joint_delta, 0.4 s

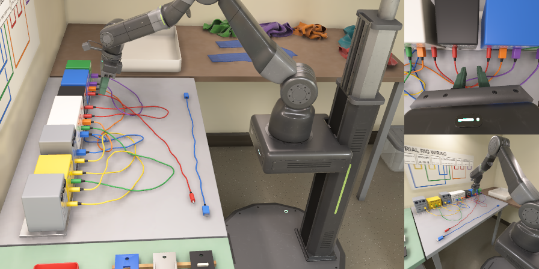R joints 14 53 62 7 50 -23, 704 -206 887, 27 3 -96, 10 -100 0, 25. Torso joints 431. Base. Camera 564 1259 1689, -13 -82 -56, -99 11 6

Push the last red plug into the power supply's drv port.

R433417651538449380500 B500500500
